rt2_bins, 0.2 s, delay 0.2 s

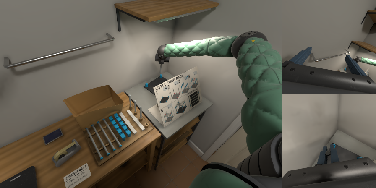R 999 -569 195, 51 -30 -80, -51 -86 0, 11. L 620 331 679, 91 -40 -7, -39 -92 6, 110. Base. Head -22 45. Camera 138 -30 811, 65 -26 -71, -37 -93 0

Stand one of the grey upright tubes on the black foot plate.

0 132 123 119 128 128 128 255 128 128 128 128 128 128 0 128 128 128 128 128
